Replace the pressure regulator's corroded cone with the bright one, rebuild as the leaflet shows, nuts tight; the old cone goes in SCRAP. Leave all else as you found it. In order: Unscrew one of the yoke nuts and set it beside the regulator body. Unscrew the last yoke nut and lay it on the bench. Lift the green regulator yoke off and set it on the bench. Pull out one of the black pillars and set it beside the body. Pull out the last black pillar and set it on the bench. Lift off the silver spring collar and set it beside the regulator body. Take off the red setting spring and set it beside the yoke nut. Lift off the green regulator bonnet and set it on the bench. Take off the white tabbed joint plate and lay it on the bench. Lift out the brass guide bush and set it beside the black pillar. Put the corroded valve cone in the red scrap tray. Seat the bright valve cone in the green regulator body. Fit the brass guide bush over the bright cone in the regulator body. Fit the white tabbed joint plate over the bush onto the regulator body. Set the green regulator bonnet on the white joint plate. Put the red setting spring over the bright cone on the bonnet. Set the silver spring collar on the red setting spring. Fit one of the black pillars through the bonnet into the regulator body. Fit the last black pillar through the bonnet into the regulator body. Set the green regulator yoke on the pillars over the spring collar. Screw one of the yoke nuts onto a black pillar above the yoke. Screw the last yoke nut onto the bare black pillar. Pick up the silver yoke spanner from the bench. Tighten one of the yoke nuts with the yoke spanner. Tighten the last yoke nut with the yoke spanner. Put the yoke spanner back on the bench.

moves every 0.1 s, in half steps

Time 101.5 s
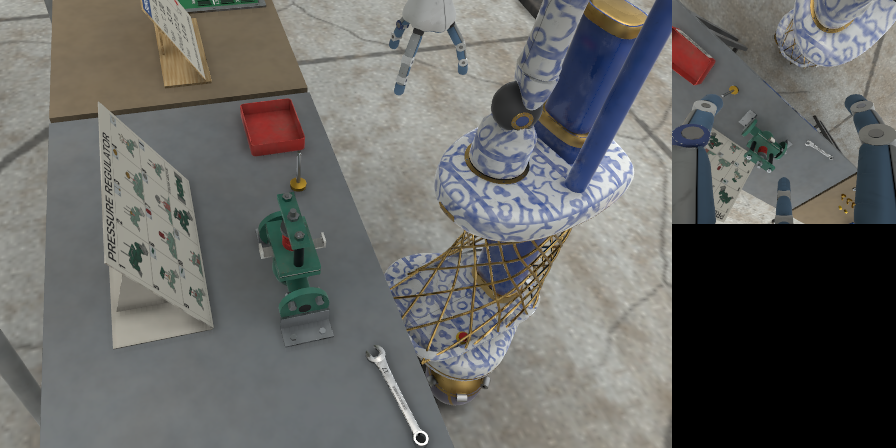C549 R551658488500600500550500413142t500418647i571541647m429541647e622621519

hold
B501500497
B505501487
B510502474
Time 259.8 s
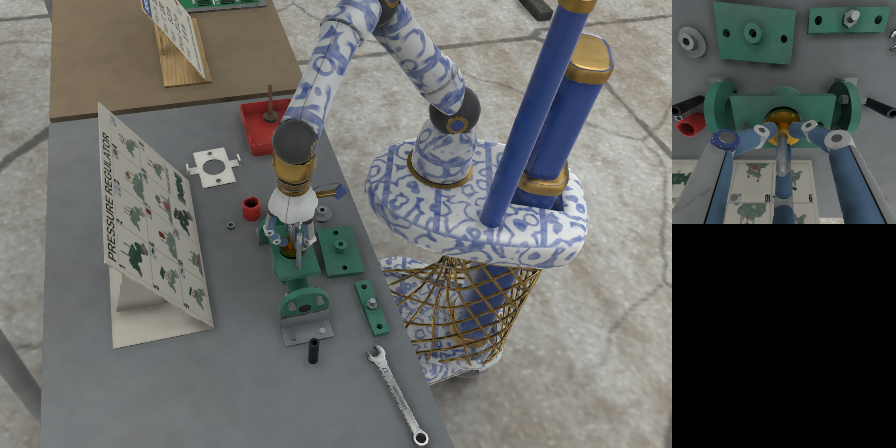C549 R495730439500600500474500403017t500483646i514507646m486508647e529640509

hold
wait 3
R503500501
hold
R502502499
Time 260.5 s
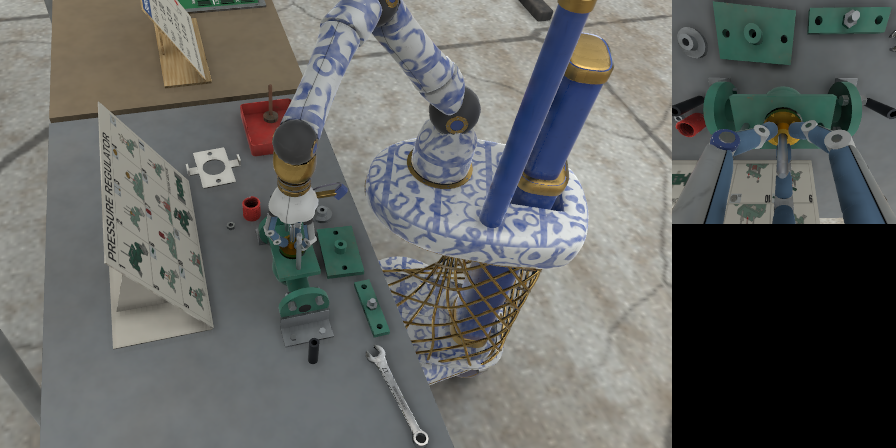C549 R495730439500600500474500403017t500483646i514507646m486508647e529640509

R500506500
R500508500
R501508502
R501508502
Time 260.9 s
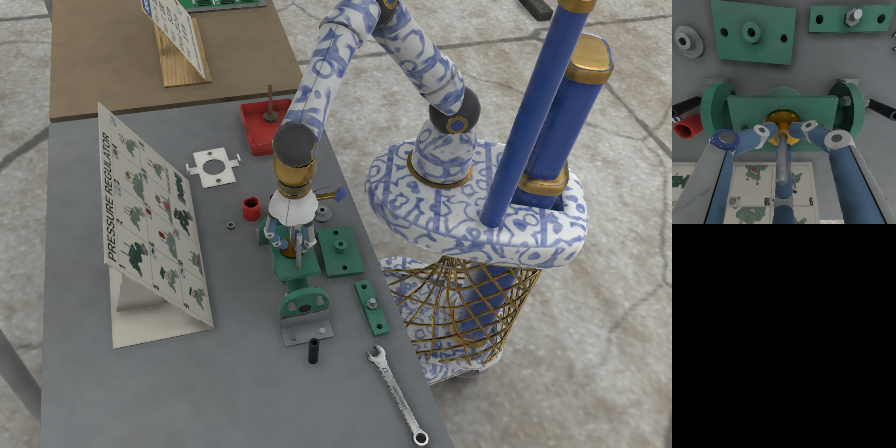C549 R495732439500600500474500403017t500483646i514507646m486508647e528641509

R500506500
R500504500
R500500500
hold
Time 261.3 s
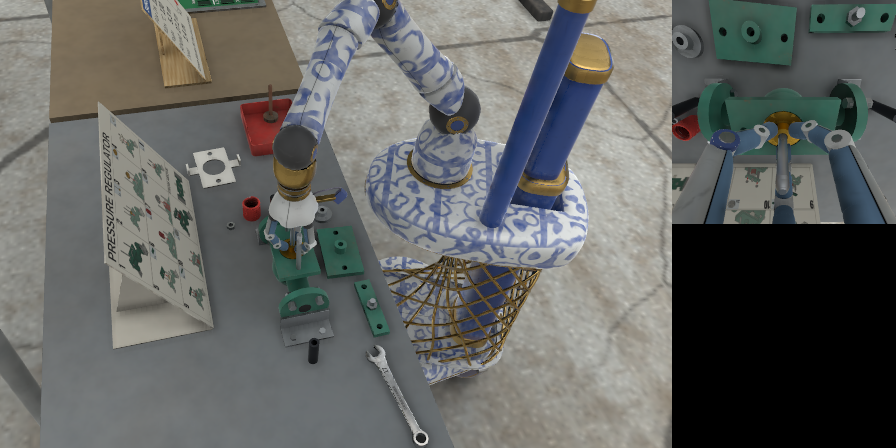C549 R495733439500600500474500403017t500483646i514507646m486508647e528641509

hold
Rt500505498i495497498m506495497
R500496500t500502499i498499499m502498499
R500486500t500499500i501500500m499500500
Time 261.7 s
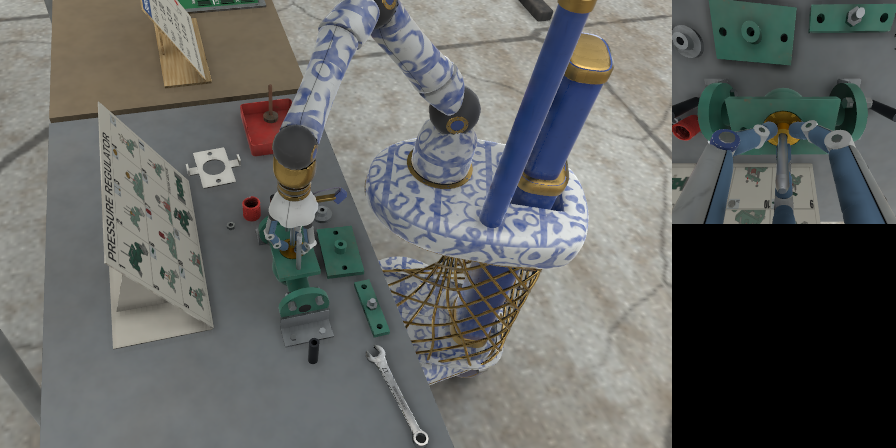C549 R495733439500600500474500403017t500482647i514507646m485508647e528641509

R500474500t500499500i501500500m499501500
R501448502t500498500i502501500m498501500
R501424502t500494500i506504500m495503500
R499406503i506504500m494504500
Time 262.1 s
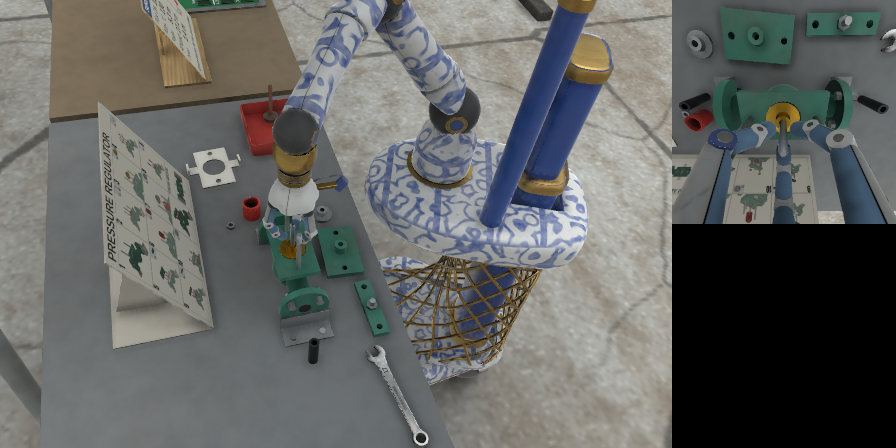C549 R495722439500600499474499403023t500480647i516508646m483509647e532638510

R494396506
R480400523502498499500e517486513
R468410542i501501500e511492520
R451426561e506496523
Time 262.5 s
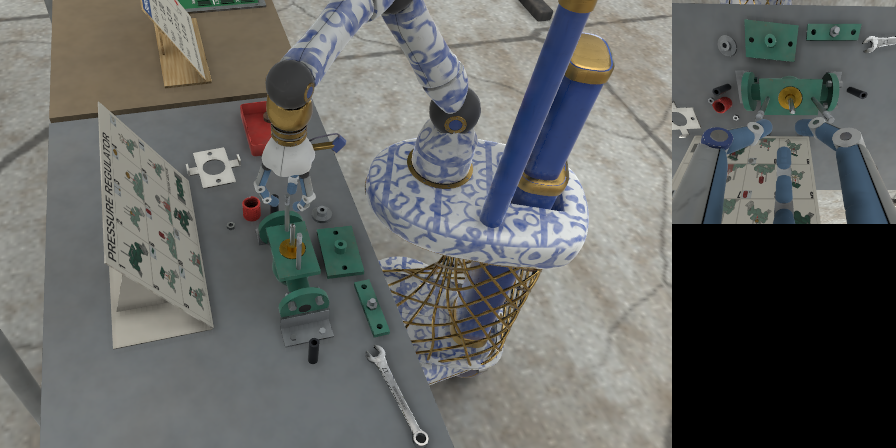C549 R491701444500600499475499403032t500476647i521511646m479512647e536634513

R441442570e498500526
R433460579500498500500e490504528
R429472585e487510530
R429484585e482514529
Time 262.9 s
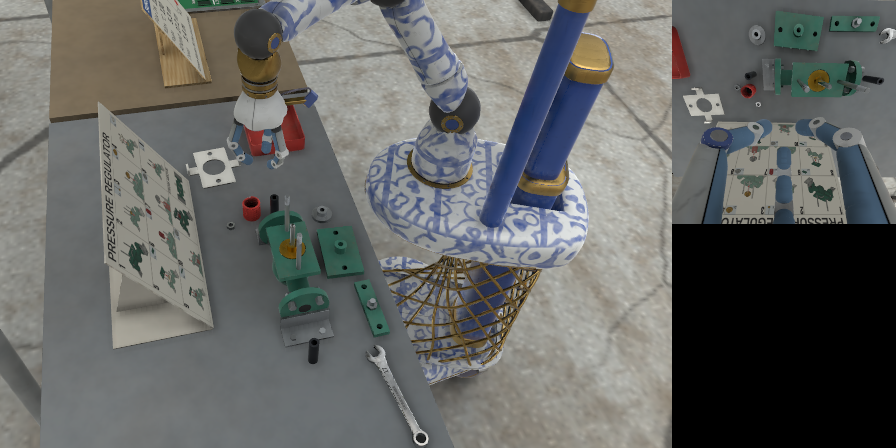C549 R478691460500600499476499403033t500476647i521512646m478512647e535635519

R429494585503498501500e477518527
R430504587
R430512587
R431522584
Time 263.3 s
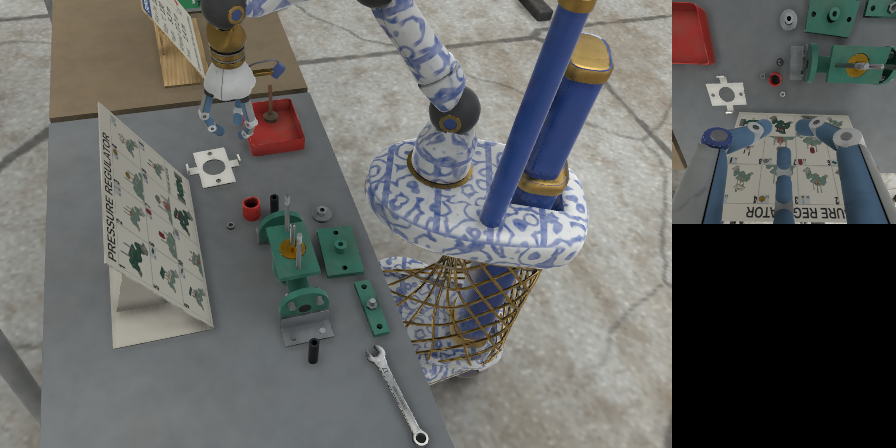C549 R463692479500600499477499403033t500476647i521512646m478512647e530640525

R432530582
R433538579501498502500
R437546576
R440556573
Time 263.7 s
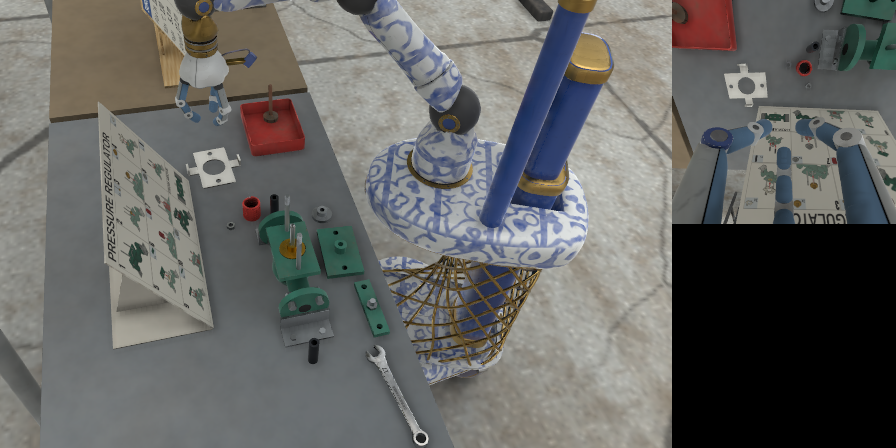C549 R449700496500600499478499402033t500476647i521512646m478512647e523647530

R442564568500498500500
R447574562
R453582556e469550527
R461588549501498502500
